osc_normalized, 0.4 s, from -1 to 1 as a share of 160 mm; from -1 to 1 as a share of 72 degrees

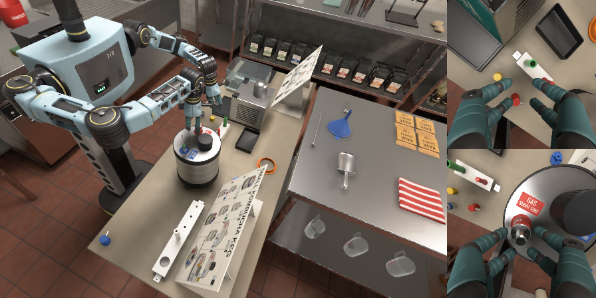R 434 70 1019, -1 0 -100, 47 -88 -1, 39, tips 18 -28 130, 19 27 131, -19 16 128, -19 -16 128. L 418 316 928, 23 0 -97, 68 -72 16, 30, tips 19 24 130, 19 -22 129, -19 -22 129, -19 22 129. Base. Camera 780 -489 1682, -22 59 -78, 90 42 7

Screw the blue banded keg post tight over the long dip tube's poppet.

[-0.028, -0.069, 0.274, 0.000, 0.000, 0.000, 0.24, 0.001, 0.018, 0.001, 0.000, -0.014, 0.000, 0.000, 0.022, 0.011, 0.000, -0.022, 0.010, -0.325, 0.077, -0.149, -0.080, 0.084, 0.557, 0.30, 0.000, 0.076, 0.021, 0.000, -0.117, 0.037, 0.000, -0.117, 0.037, 0.000, 0.117, 0.037, 0.000, 0.000, 0.000]
